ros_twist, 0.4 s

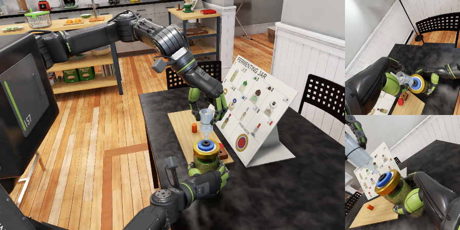R 519 19 90, 18 95 -27, 98 -19 0, 69, tips 15 5 125, 21 89 126, 3 90 126, -13 91 122, -28 87 109. L 520 21 256, -1 0 -100, -87 49 0, 28, tips 15 -25 124, 24 -67 125, 6 -68 125, -11 -43 56, -22 -42 51. Base. Camera 390 -559 610, 6 87 -50, 99 -10 -7

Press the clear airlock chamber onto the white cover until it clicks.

right_twist: {linear: {x: 0.000, y: 0.000, z: 0.000}, angular: {x: 0.00, y: 0.00, z: 0.00}}
right_gripper: {position: 0.055}
right_thumb: {thumb_x: 0.000, thumb_y: 0.000, thumb_z: 0.000}
right_index: {index_x: 0.000, index_y: 0.000, index_z: 0.000}
right_middle: {middle_x: 0.000, middle_y: 0.000, middle_z: 0.000}
right_ring: {ring_x: 0.000, ring_y: 0.000, ring_z: 0.000}
right_little: {little_x: 0.000, little_y: 0.000, little_z: 0.000}
left_twist: {linear: {x: -0.003, y: -0.002, z: -0.017}, angular: {x: 0.00, y: 0.00, z: 0.00}}
left_gripper: {position: 0.012}
left_thumb: {thumb_x: 0.000, thumb_y: 0.000, thumb_z: 0.000}
left_index: {index_x: 0.000, index_y: 0.000, index_z: 0.000}
left_middle: {middle_x: 0.000, middle_y: 0.000, middle_z: 0.000}
left_ring: {ring_x: 0.000, ring_y: 0.000, ring_z: 0.000}
left_little: {little_x: 0.000, little_y: 0.000, little_z: 0.000}
cmd_vel: {linear: {x: 0.000, y: 0.000}, angular: {z: 0.000}}
